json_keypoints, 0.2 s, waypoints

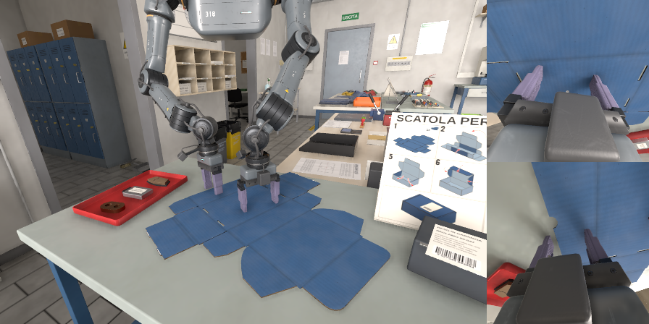R 360 -86 18, 6 4 -100, 81 58 8, 62. L 474 65 16, -1 3 -100, 35 -94 -3, 94. Base. Camera 1090 13 377, -94 1 -35, 3 100 -4
{"right": {"points": [352.6, -90.9, 137.2, 327.0, -109.5, 14.3, 393.8, -61.9, 20.7]}, "left": {"points": [475.7, 62.4, 136.4, 493.9, 12.2, 14.8, 454.0, 118.7, 18.1]}, "base": [0.0, 0.0, 0.000]}

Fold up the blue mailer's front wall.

{"right": {"points": [352.5, -91.1, 136.7, 326.9, -109.7, 13.8, 393.7, -62.1, 20.2]}, "left": {"points": [474.6, 62.7, 132.2, 493.0, 12.5, 10.6, 452.8, 119.1, 13.9]}, "base": [0.2, 0.1, 0.000]}
